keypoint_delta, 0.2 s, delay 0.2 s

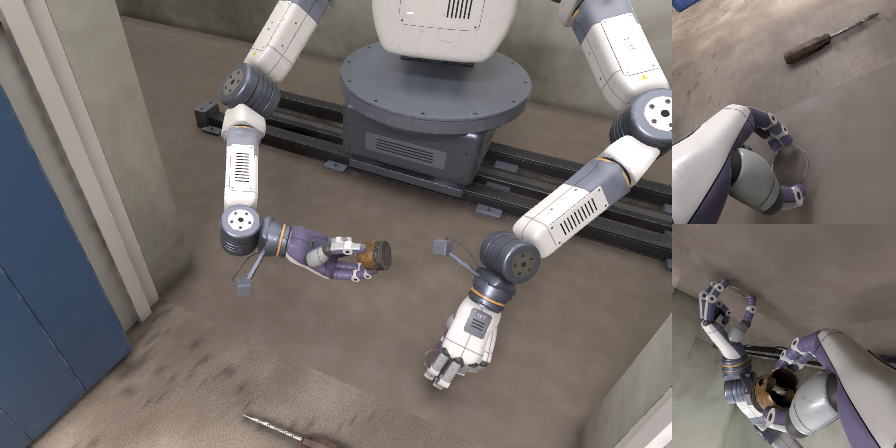R 53 578 556, 89 -38 -24, 43 88 18, 42, tips 15 18 124, 24 74 125, 6 76 126, -10 43 56, -22 41 51. L 183 724 448, -23 97 9, 37 0 93, 47, tips 16 -14 125, 24 -76 125, 6 -77 125, -10 -42 59, -21 -40 54. Base. Camera 746, 0 67 74, 100 -1 0

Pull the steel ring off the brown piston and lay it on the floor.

R500500500506512503494486498t502523495i499488498m500489497r500500500l501500500 L499505500495500486506500513t499495499i499502499m500503500r500500500l500500500 B500500500
